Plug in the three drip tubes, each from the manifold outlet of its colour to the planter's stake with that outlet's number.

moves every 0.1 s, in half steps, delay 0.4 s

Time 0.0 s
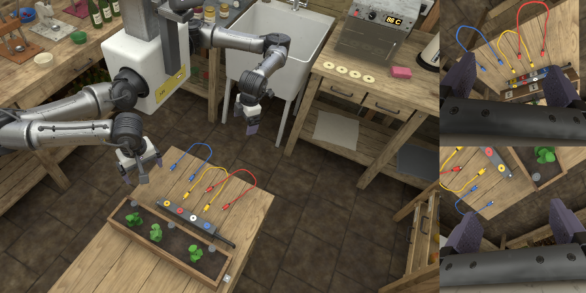C553 R449690369504600499417503445094e365647369 L531704431497600493539495408094e565673508

hold
R500498500 L500498500
R500492500e500492500 L500492500e500492500
R500482500e500482500 L500482500e500482500
R500472500e500472500 L500472500e500472500
R500466500e500464500 L500466500e500464500
R500458500e500458500 L500458500e500458500
R500452500e500456500 L500452500e500454500
R500446500e500454500 L500446500e498452499
R500448500e500454500 L500448500e498452499
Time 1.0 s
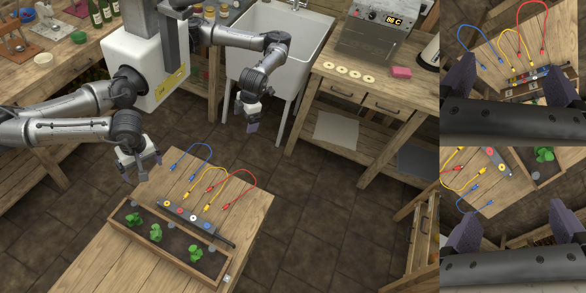C553 R449686369504600499417503445094e365641369 L531699431497600493539495408094e565667508

R501452498e500454500 L500452500e500454500
R500456500e500456500 L500456500e500456500
R500456500e500456500 L500456500e500456500
R500460500e500456500 L500460500e500458500
R500458500e500456500 L500458500e500458500
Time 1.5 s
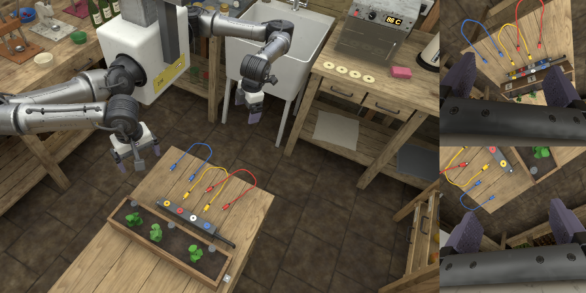C553 R449673369504600499416503445094e365629369 L532686431497600493539495408094e565655508

R500456500e500456500 L500456500e500456500
R500456500e500458500 L500458500e500456500
R500460500e500458500 L500460500e500458500
R500458500e500458500 L500458500e500458500
R500458500e500458500 L500458500e500458500
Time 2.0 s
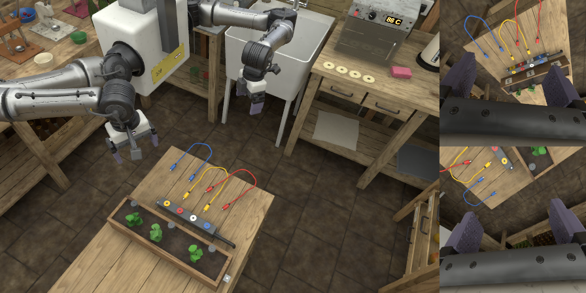C553 R449661369504600499417503445094e365618369 L532675431497600493539495408094e565643508

R500456500e500458500 L500456500e500458500
R500458500e500458500 L500458500e500458500
R500458500e500458500 L500458500e500458500
R500460500e500458500 L500460500e500458500
R500460500e500458500 L500458500e500458500
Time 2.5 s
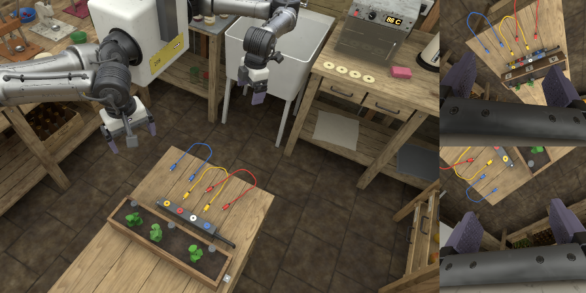C553 R449650369504600499416503445094e365607369 L532664431497600493539495408094e565632508

R500458500e500458500 L500458500e500458500
R500460500e500458500 L500460500e500460500
R500458500e500458500 L500458500e500458500
R500458500e500458500 L500458500e500458500
R500456500e500458500 L500458500e500458500
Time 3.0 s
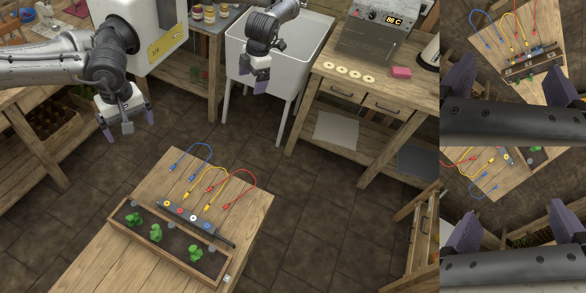C553 R449639369504600499416503445094e365596369 L532652431497600493539495408094e565621508

R500458500e500458500 L500458500e500458500
R500458500e500458500 L500458500e500458500
R500462500e500460500 L500462500e500460500
R500470500e501462498 L500470500e500466500
R500480500e501470498 L500480500e500474500
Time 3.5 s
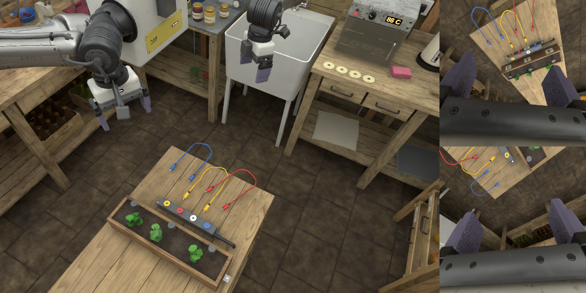C553 R449628369504600499416503445094e365584369 L532641431497600493539495408094e565610508

R500488500e500484500 L500488500
hold
hold
hold
hold
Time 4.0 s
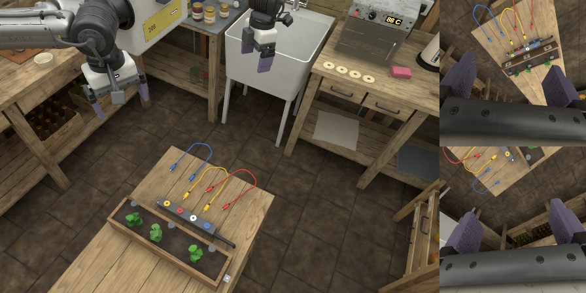C553 R449620369504600499416503445094e365576369 L532634431497600493539495408094e565602508

hold
R505518487497500501494 L507518499497514497494
R513540473494500500488 L515540495492528494488
R521568459489498500500 L525566493489544491500
R527586451487496501482 L531582493486558486482
R531598452485496500500 L529592497486564481500
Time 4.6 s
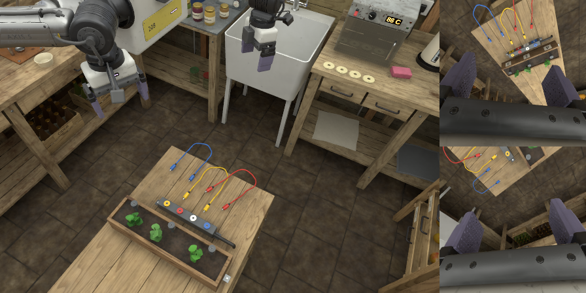C553 R449620369504600499416503445094e365577369 L532633431497600493538494408094e565603508

R530604458483496499482 L526592500488566478490e507546531
R529606467484494498500 L523592503489568474500e506536528
R530608474484492498494 L521592507490568472494e505534530
R528610484484492498500 L516596513493570469500e503540529
R530608491484490498494 L515592517495570465494e502530527
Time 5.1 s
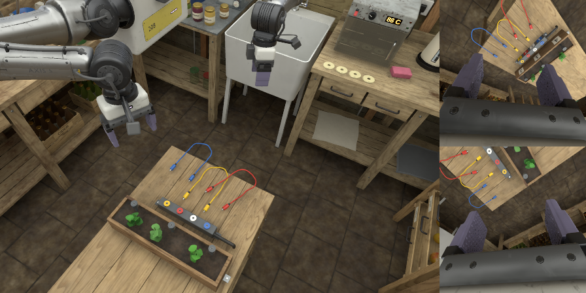C553 R455641358504599488418497443074e373588359 L538653430503598482490482402072e567616515

R529610499484488496500 L509592521498572464500
R528610510484488496494 L504590526501572461494
R528608522485488494500 L500588532505572457500
R528606531485486494494 L494584534506570455494e498518510
R528602542486484492500 L490578539510570454500e498510504
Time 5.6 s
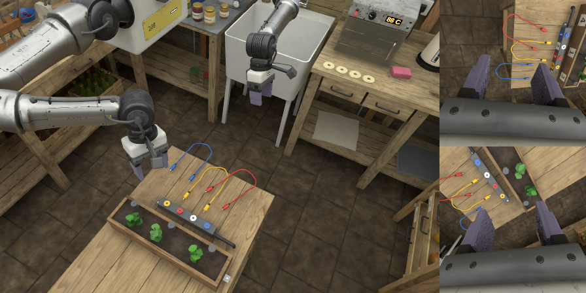C553 R463669353507597475422490438058e379617354 L543678433515594470430489429058e568624522

R526598552487484490494 L489574543514568452494e497510497
R527590561488484488500 L483566545516566450500e496510490
R525584569488482488496 L477562549519566449496e494508482
R526576578488482486500 L475554550523564449500e492526492
R525570586489482485500 L474550552526562448500e487558516
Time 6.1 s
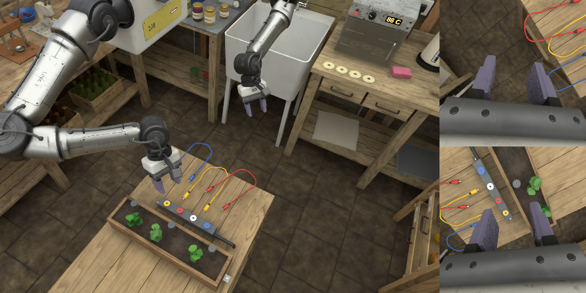C553 R470697360517592465430486430042e384644359 L542700442529588461404526487041e568629524

R524560592492482484500 L468546556528560449500e483576536
R523552601492482482500 L465540557530560448500e478578543
R522542604493482480500 L464532556533558447500e475574544
R520532608493482480500 L462526556533558447500e473570545
R519522610494482478500 L459522557536556446500e472566547
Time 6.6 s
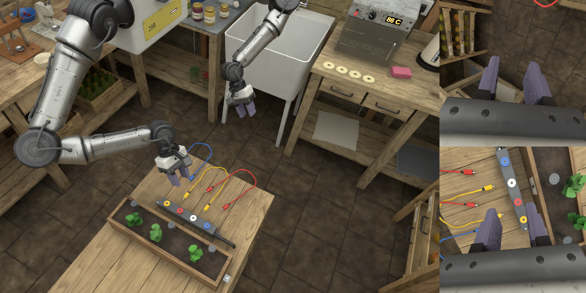C553 R477718380534585459440486421036e386666372 L536716455543579456436561547036e565639526

R519514612497484477500 L457516556538554446500e468562545
R518504614497484477500 L455510557540554445500e465558548
R516496613497486477500 L455506555542552446500e463556552
R515486610497486475500 L456502553541550448500e461552553
R512482602499488476500 L457496547540546452500e461546553
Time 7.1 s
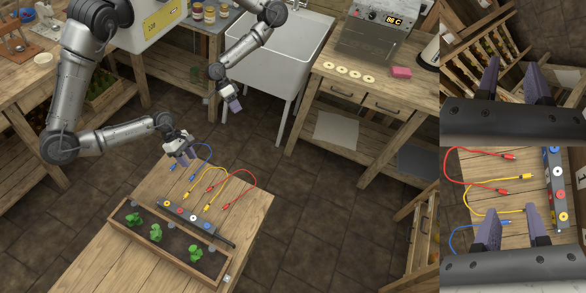C553 R482727409555574462451492413036e386681388 L525723470556569453502555583036e557657537

R508482575499492482500 L466494536531534463500e466534544
R506488548498494488500 L479496524519522475500e476522531
R504492521 L492498510509510489500e489510515
Le496504505
hold
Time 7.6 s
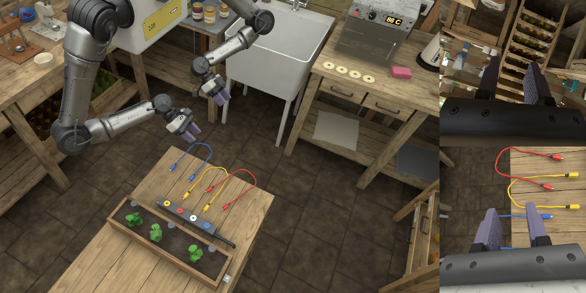C553 R486724437573560468461499408036e386690404 L513723483563559450556510582036e548670551

L501500498500500500500
L500500500
B501500497
B503500490
R500500500 B506500482
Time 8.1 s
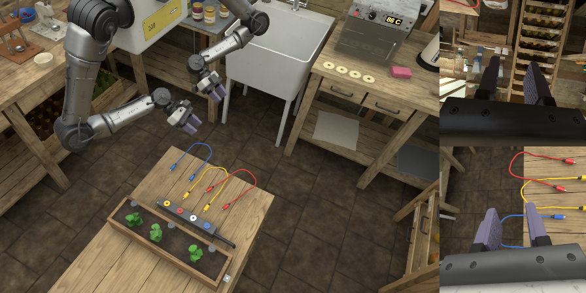C553 R486723441576558469463500407036e386690406 L512723485564558450562500579036e546671553

B509500475
B512500469
B514501462
B517502455
B519502449
B522503444
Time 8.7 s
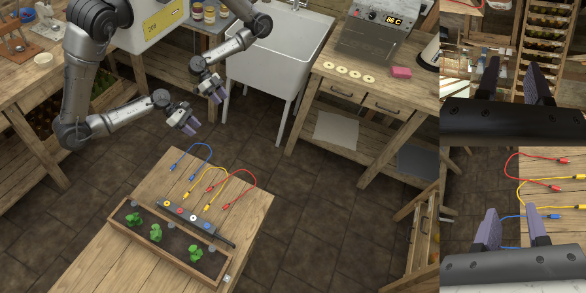C553 R485723437574558465457500410036e383690408 L513723480561558446566500575036e553671543

B525505439
B527506433
B529508428
B531510425
B533513421
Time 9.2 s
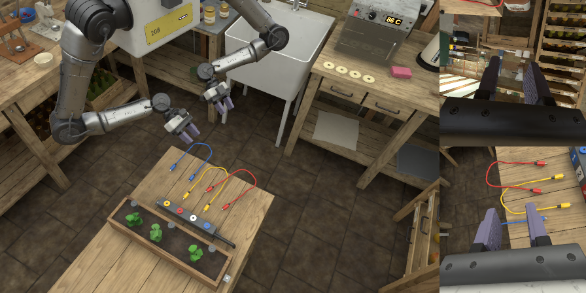C553 R483723425566558452442500419036e377690416 L518723462551557436578500562036e570671516

B534516418
B534518416
B534520415
B533523413
B532526413
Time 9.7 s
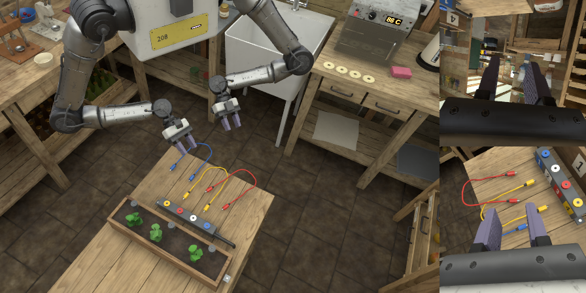C553 R480723410551558436422500437036e376690431 L524723436531557424592500538036e589671473

B530528413
B528529414
B525530415
B523530417
B520530420
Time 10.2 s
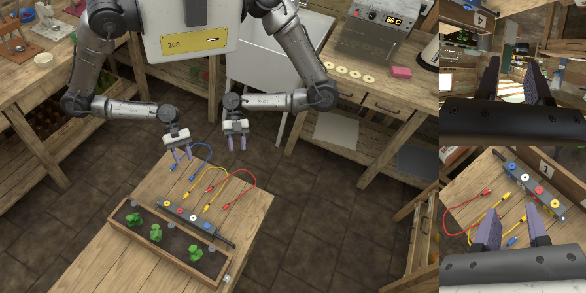C553 R476723399529558423406500465036e384690451 L526723410506558418600500508036e599671425

B516530423
B514528427
B512526431
B509525436
B506523441
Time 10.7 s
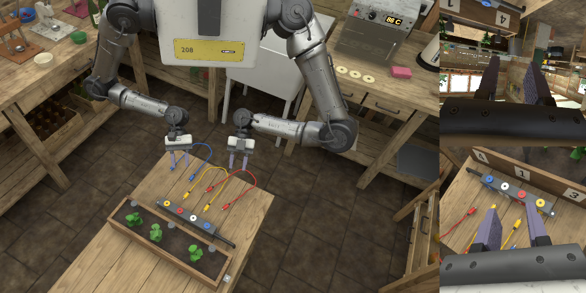C553 R472723394504557418400500495036e400690472 L523723390482557420597500477036e598671384

B505520446
B504517452
B503515459
B502512466
B501510472
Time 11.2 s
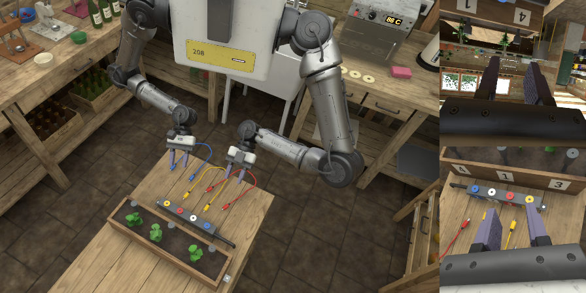C553 R470723396485558420402500518036e418690489 L519723380463558427589500455036e590671357

B500507479
B500505486
hold
hold
hold
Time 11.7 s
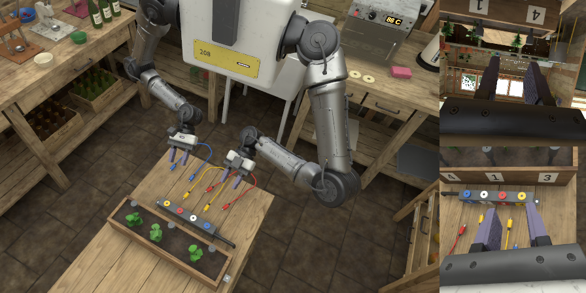C553 R469723399474558422405500531036e428690497 L515723376454558432583500444036e584671346

hold
hold
R495508511 L488508514e497520518
R489520526 L474518532e495540539
R483532547503498499500 L455530555503502499500e487560562
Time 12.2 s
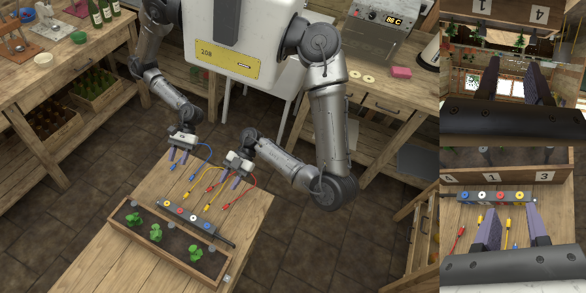C553 R469723399473558423406500533036e429690498 L514723376453558433582500442036e583671345

R480540554 L445538566e465564568
R478546558 L440542572
R479548556503500499500 L440544572503502499497
R481550555503498499500 L442548571503502499497
R481554551503498499500 L444550568503502499500
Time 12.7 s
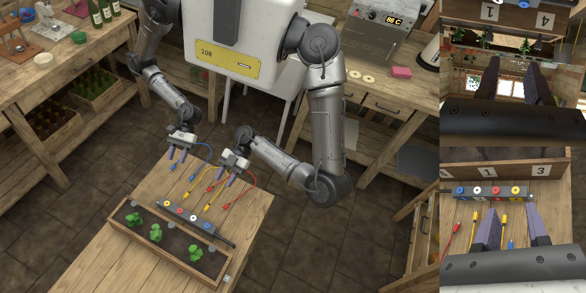C553 R467728406474558423405500532036e425686504 L508728384453558434581500442036e580682356

R482558549 L444554568
R486560544503500499500 L446558562503502497500
R491558533503498499500 L457560551e450520557
R495554522503498499500 L466558540e458514548
R498540510 L480546522503502499500
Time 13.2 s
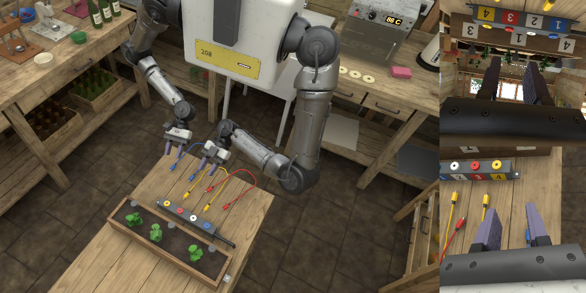C553 R461741420475560424405500531036e422680511 L492740402452560435581500441033e563693373

R502524505503500499500 L491530511
R502512501 L499514502
hold
hold
hold
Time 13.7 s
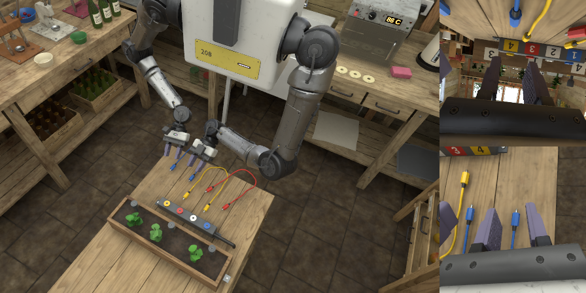C553 R459754427476561425405500530036e424681511 L483754413452561437580500440033e554697384

R499512493 L495514496
R499524487 L490526494
R498534484500498500500 L487536490
R498538484 L489540491500498500500
R498538488 L492538494
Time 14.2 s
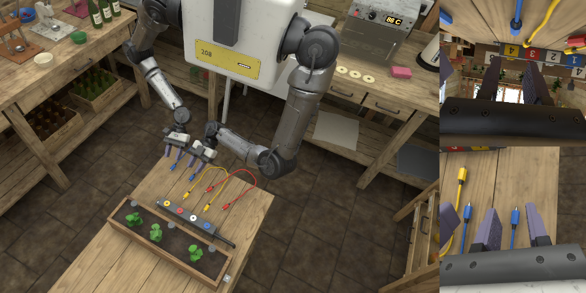C553 R459756426476562425405500530036e424682511 L482756413452562437580500440033e554697384

R500534494500498500464 L494532498500500500467
R501524498 L499524497
R500514500 L500516500
R500506500
hold
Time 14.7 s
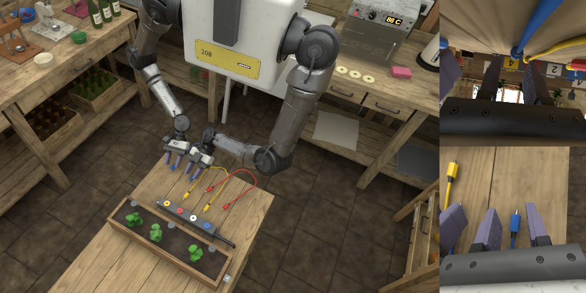C553 R459765423477562425404500529036e428686506 L480766411453561437580500440033e551698389

L498500499
R500500500 L498500499500498500500
hold
hold
hold
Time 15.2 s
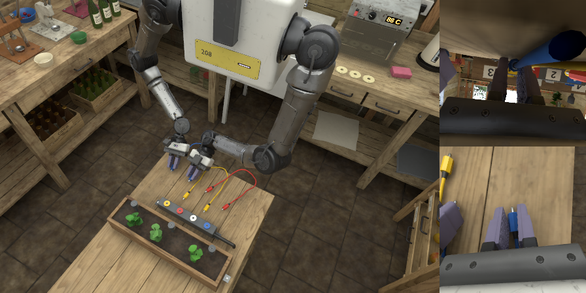C553 R459767423477562425404500529015e428687506 L480768411453561437580500440015e551698390

hold
Re492500492
Re484500482
Re477500477
R500498500e480498481 L500498500
R499484502e487494499 L504488500
R498468504 L510476498
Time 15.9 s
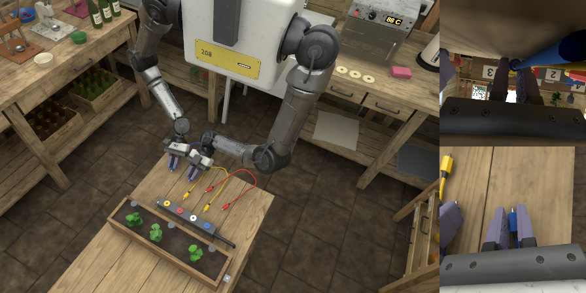C553 R459767423477562425404500529014e427687504 L480768411453561436581500441014e551698390

R504448500498504495500 L519466491503496503500
R510434491495512485500 L526456485511488511500
R519432480493530465500 L533456479525470528500e550496469
R526436470489548443500 L536458476538452544500
R530440460485560431500 L538464470546440552500
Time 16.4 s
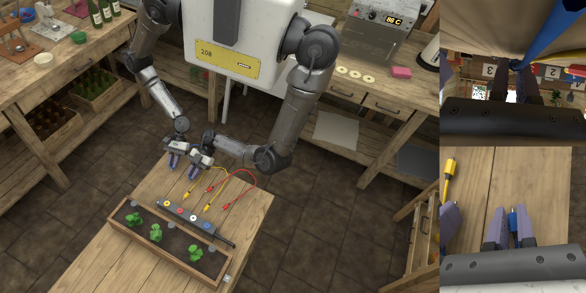C553 R459763423477562425404500529014e422684504 L481764411453562437581500441014e554698387

R529446456484564428500 L539468469549436555500
R530452450484566428500 L539470464549436555500
R529456445483568430500 L537474463549434555500e575494501
R527460440485568431500 L537476459547432554500
R524464436485568431500 L536480456547430554500
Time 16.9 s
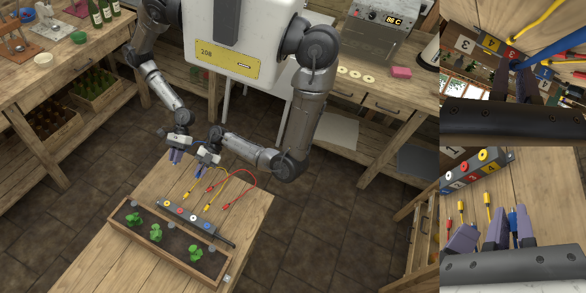C553 R465746416478565428431542559014e428685508 L490754404456566439589541480014e571697382

R519470432485570431500 L533482453546430552500
R518474432485572433500 L531486452546430552500
R514476430484572435500 L528488449546428552500e553488513
R510480428486572436500 L524492447544428551500e545488512
R507484425486574436500 L519494445543426548500
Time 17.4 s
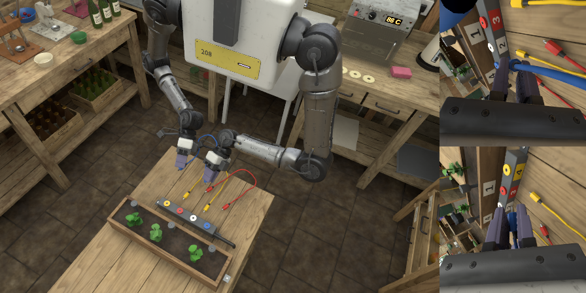C553 R472735401478570433513571570014e449693504 L499747394459570442548571552014e591695385

R504488424485574437500 L515498443543426548500
R498492426487576438500e595504423 L509502443543424548500
R494494426488574441500e578500416 L500506442541426547500
R488496424487568449500e540504415 L489510443535434541500
R488500426489556459500e500508418 L484514444528446531500
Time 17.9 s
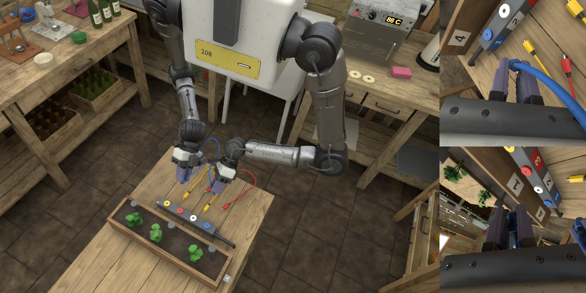C553 R475730382478575438585546526014e478698490 L506745380463575446471546584014e602693390

R482504428495532476500e469512422 L480518450518466520500
R481504431498512490500e449512429 L475518455
R481506440e455508442 L477518462
R482506454e474502454 L480516470
R489504469e489500469 L486512481
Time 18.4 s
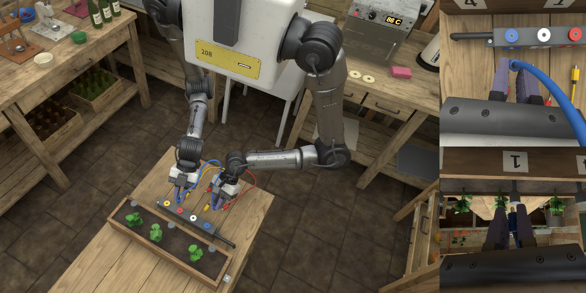C553 R473729362479579442595502468014e486700468 L505747365466579449419502558014e599695394

R494502482 L493506491
L497502497
R499500497
L500500500
hold
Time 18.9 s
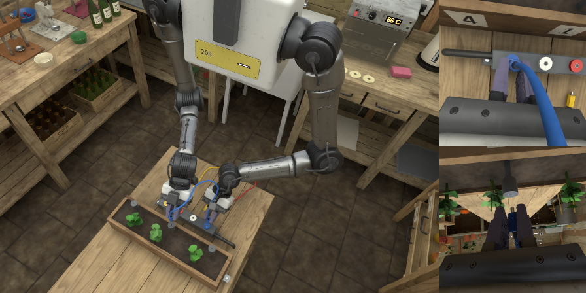C553 R469731349479579442594500466014e479701457 L500751357466579449417500556014e594696391

R500502500 L500502500
R500510500 L497508501
R500516500503500499500 L496514500
R499520502 L497516501
R500518500 L500516500
R500518500 L502516501
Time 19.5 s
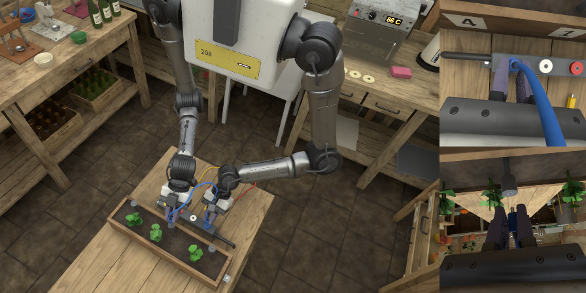C553 R468731349479579442594500466014e479701457 L499752357466579449417500556014e594696391

R499516502 L500516500
R501514503 L501514503
R502516505 L503516503
R504522506 L504522506
R503526508 L504524506
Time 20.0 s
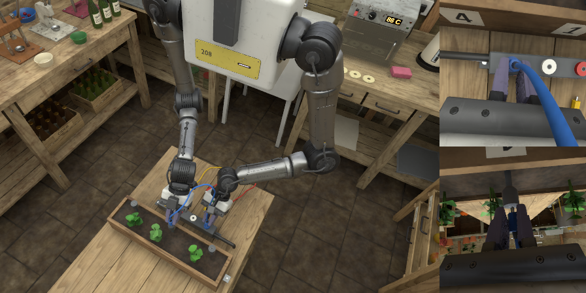C553 R468736349479579443594500466014e478701457 L499756357466579449417500556014e592697392

R503528508 L504528506
R503534508 L504532506
R503536508 L504536506
R503536508 L504534506
R503530508
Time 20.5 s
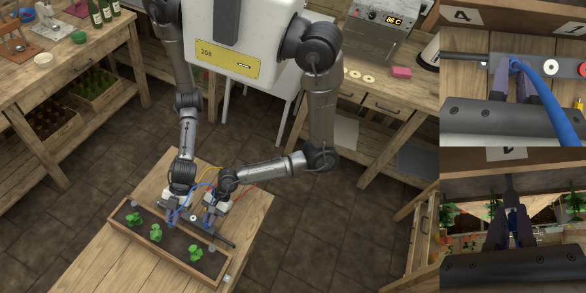C553 R468737349478578441594500465014e479701458 L499757357464577447417500556014e592697394

R503528508
R504518506 L504518506e493500486
R503508503 L502508505
R501502503 L501502503
R502498501 L499498502
L499496502
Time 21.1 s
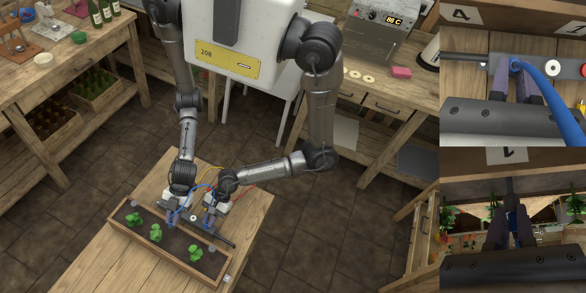C553 R468738349478578441594500465014e479701459 L499759357464577447417500556014e592697393

R502496501
hold
hold
hold
R502498501500500500522 L499496502500500500522
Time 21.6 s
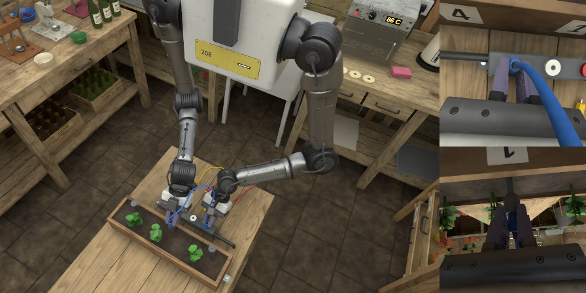C553 R468738349479579443594500466014e478701457 L499758357466579449417500556014e592697392

hold
hold
hold
hold
hold
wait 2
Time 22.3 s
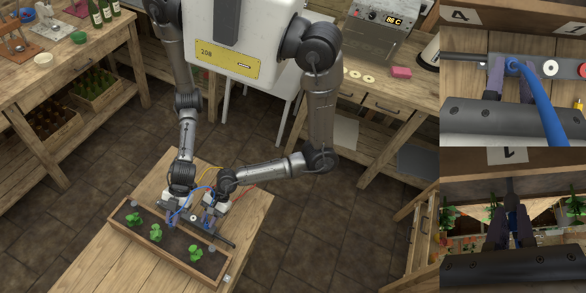C553 R468738349479580443594500466014e478701457 L498758357466579449417500556033e592697392

hold
hold
R501500507 L503500503
R506498518 L508498508
R512496533 L513496516499504497500
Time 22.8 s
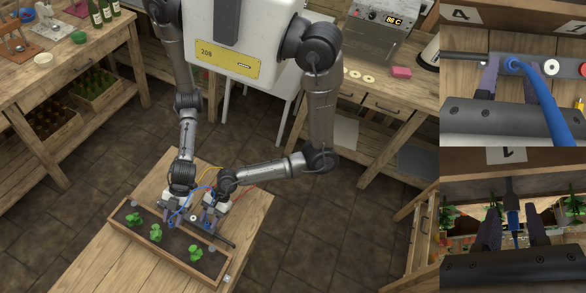C553 R468738349479579443594500466036e479701457 L499758357466579449417500556036e592697392

R519496547 L517496522496512494500
R523496555 L517494527486532486500
R524496558 L519492527475556472500
R523494555502490510500 L518488525467574465500e528474442
R523494553507474525500 L519488523462580462500e525470435
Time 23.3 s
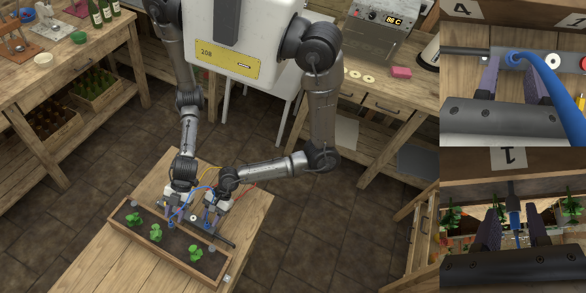C553 R471737355479579443594500466036e481701463 L501757360465579450419502559036e594696393

R523496553513458542500 L519488523460582462500
R524498556518444555500 L518488525458582461500
R524500556524436562500e438502535 L518488525457580463500
R523500553527436565500e438502524 L519488523454580464500
R524500551527436565500 L519486521452578465500
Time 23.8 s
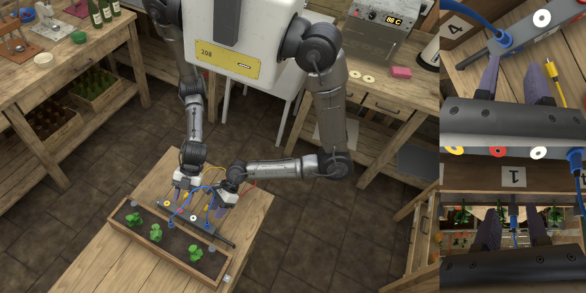C553 R477735370476578443597517482036e480701478 L506754367457576451475542587036e601690380

R529504551530436564500 L522484520450578464500
R530506552534438564500 L522484520449578466500e503470456
R532510548536440565500 L523484518447576467500e501470455
R533514546537442563500 L524486514445574466500
R534518544539442562500 L525486517442574467500
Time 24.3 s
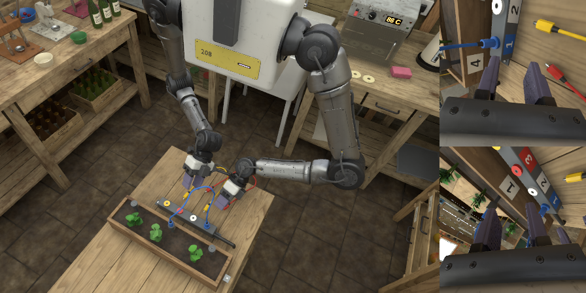C553 R484736384464574443563564543036e465701484 L511751373448572454550569552036e604682368

R534526538541442563500 L522492514442572467500
R534534532543444563500 L522504509440572468500
R533540525546446562500 L516518504439572470500e481486473
R530546517548446561500 L507528505436570471500e468494474
R523548507545454553500 L497530503444560474500
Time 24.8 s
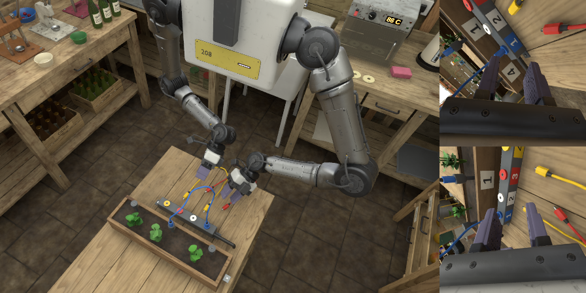C553 R492740396452568445489558581036e460701483 L517747377439567458579554471036e605675358

R516546502535466541500 L495528502456546480500
R511538500522478524500 L497522501472528488500
R506526500 L499514502
R502514501 L498508504498502499500
hold
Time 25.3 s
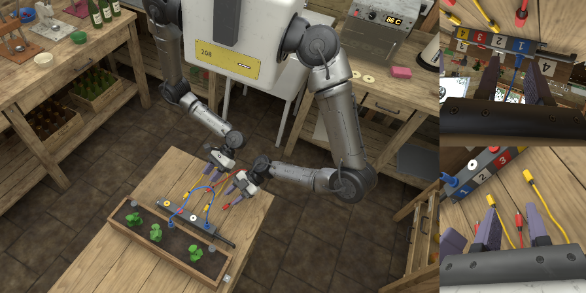C553 R499751400442562447436506577036e464702474 L519753378432562462553506415036e598674353

R501502498500500500500
R501500498
hold
R499506497 L496506498
R495518491 L490518498500502500500
